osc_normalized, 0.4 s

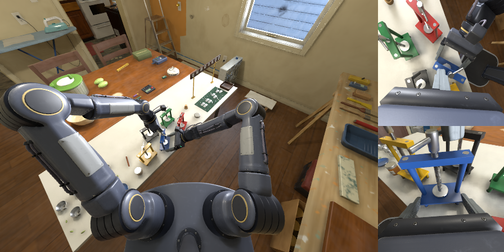R 451 127 25, 1 82 -57, 100 -1 0, 100. L 475 160 146, 10 -24 -97, -92 -38 0, 0. Camera 47 -1 768, 59 -1 -81, -2 -100 0

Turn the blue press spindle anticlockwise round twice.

[0.000, 0.000, 0.000, 0.000, 0.000, 0.000, -0.63, -0.204, 0.070, -0.001, -0.004, 0.004, 0.000, 1.00]
